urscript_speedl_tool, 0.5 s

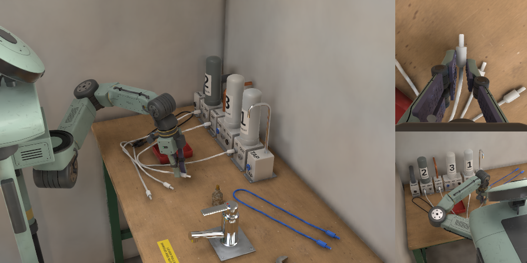R -61 893 1246, 20 98 -4, -35 3 -94, 13. Base. Camera 949, 0 51 86, 100 -1 0

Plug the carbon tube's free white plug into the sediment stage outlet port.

speedl(in_tool([0.141, 0.016, -0.038, 0.29, 0.39, -0.45]), a=5)
rq_move(255)
set_base([0.000, 0.000, 0.000])
